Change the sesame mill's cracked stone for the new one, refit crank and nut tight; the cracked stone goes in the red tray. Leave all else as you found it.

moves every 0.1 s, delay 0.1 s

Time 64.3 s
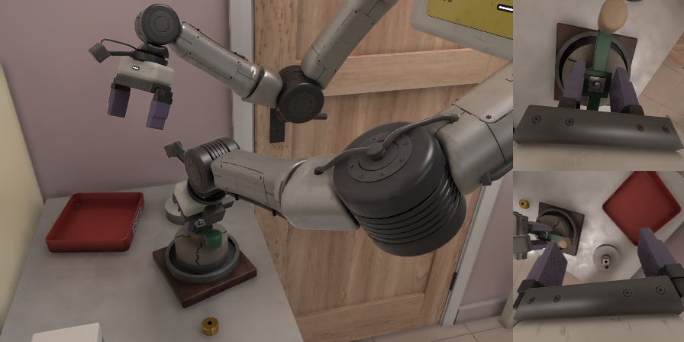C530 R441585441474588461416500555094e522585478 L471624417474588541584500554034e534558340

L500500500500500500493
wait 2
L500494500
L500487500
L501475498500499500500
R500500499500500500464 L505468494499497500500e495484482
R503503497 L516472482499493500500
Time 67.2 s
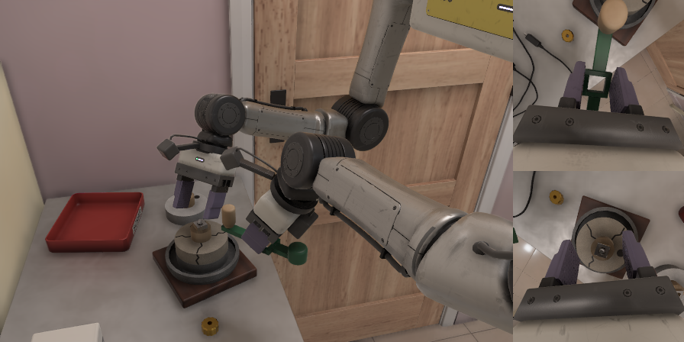C530 R471618411475586456413500549053e554597467 L501609385460588526554500584034e558556302

R499522499500500501500e502501504
R499520500
R500516500
R500511500
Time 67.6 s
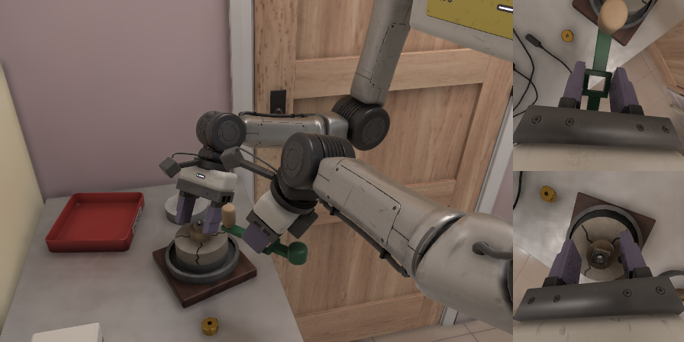C530 R471626411475586456413500549052e555597468 L501609385460588526554500584034e558557302

R500506500
hold
hold
R500499500500500500476
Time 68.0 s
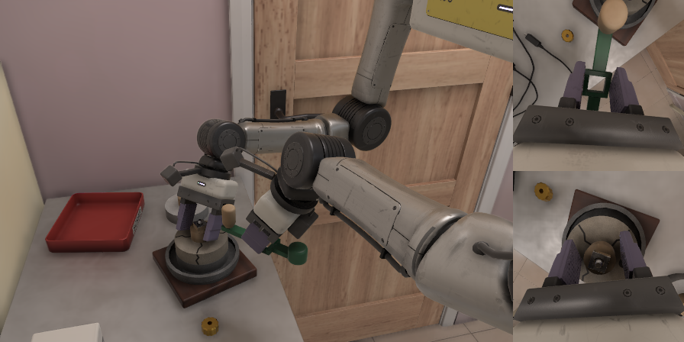C530 R471629411475586456413500549052e556597468 L501609385460588526554500584034e558557302

hold
hold
hold
hold
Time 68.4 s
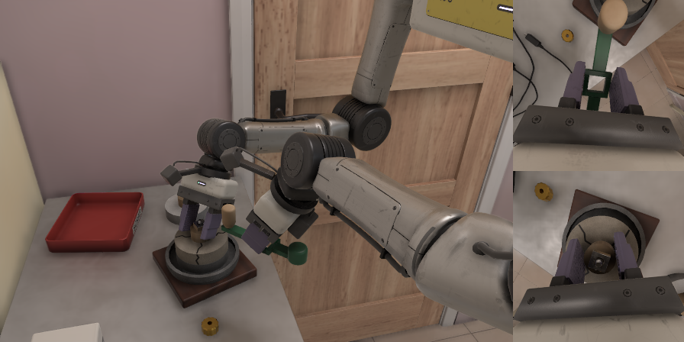C530 R471629411475586456413500549039e556597468 L501609385460588526554500584034e558557302

hold
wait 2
R500494500
R500487500
R499475499
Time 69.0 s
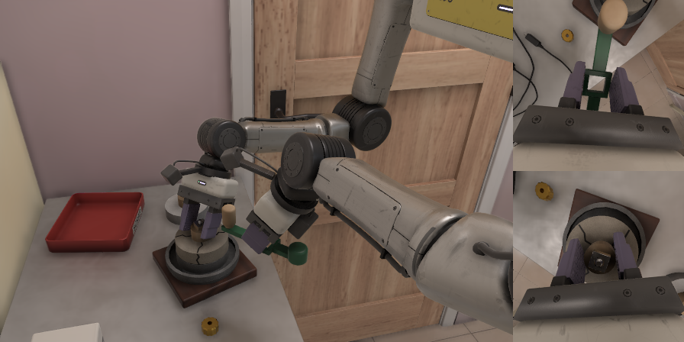C530 R471628411475586456413500549038e556597468 L501610385460588526554500584034e558557302

R499467499
R499461500e491498499
R497462502e489498500
R487468507500504500500e484497498
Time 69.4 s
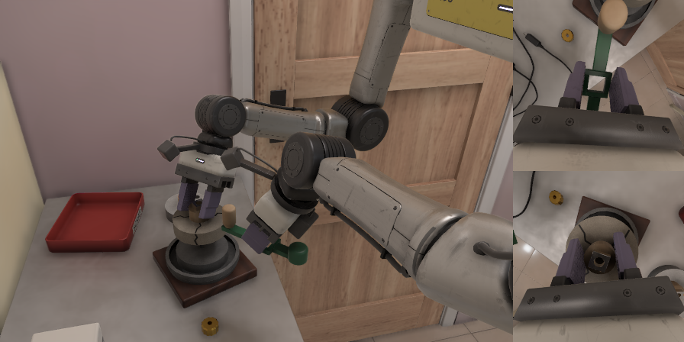C530 R471615411475586456413500549038e554597467 L501609385460588526554500584034e558557302

R475477514500508500500
R462488522500512500500
R454498527500515500500
R451505528501517500500
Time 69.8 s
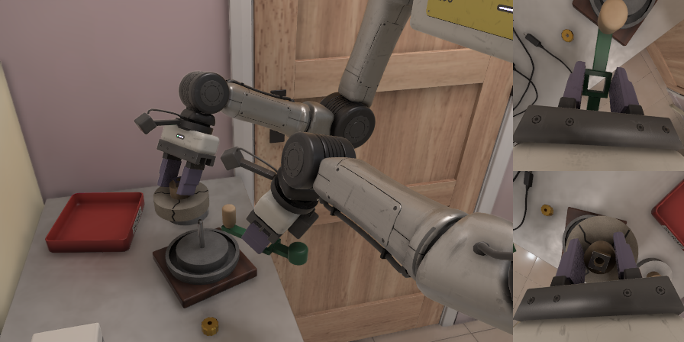C530 R460608418470586460420500560038e546595466 L501609385460588526554500584034e558557302

R451508528501517500500e476491488
R452512528500516500500e476490487
R453515527500516500500e474488492
R454517528501516500500e473486491
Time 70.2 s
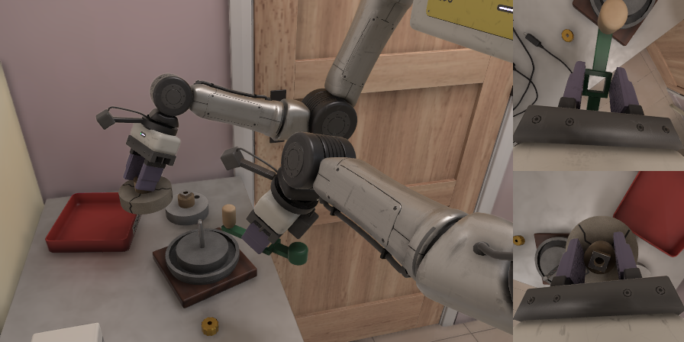C530 R440613429462587468436500577038e536592462 L501609385460588526554500584034e558557302

R454518528501516500500e471484488
R455519526500515500500
R456519526500515500500e466480494
R460517525500514501500e467479494
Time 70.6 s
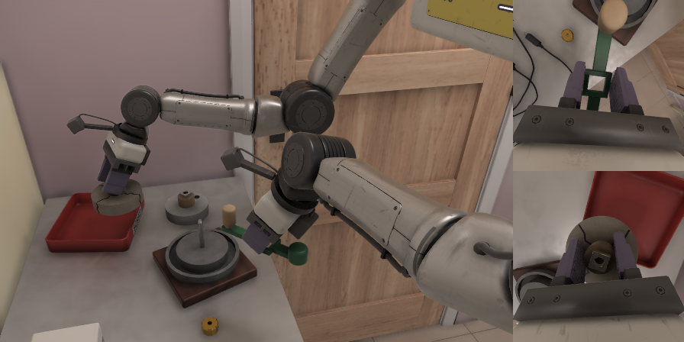C530 R421621439456587477454500589038e524585459 L501610385460588526554500584034e558556302

R466513519500512501500
R476509513500508501500
R485504509500505500500
R493501505
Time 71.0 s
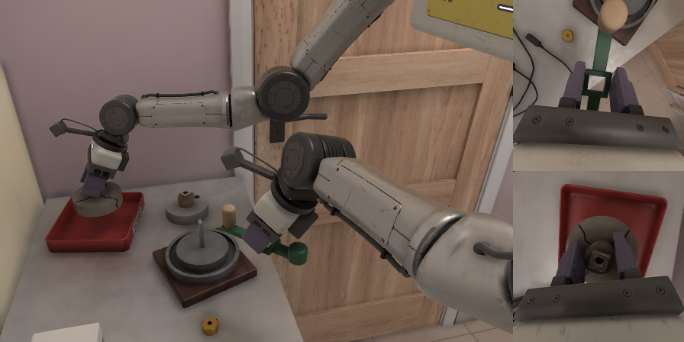C530 R408627447452586484468500595038e512577458 L501609385460588526554500584034e558556302

hold
hold
hold
R500505500
R499511500
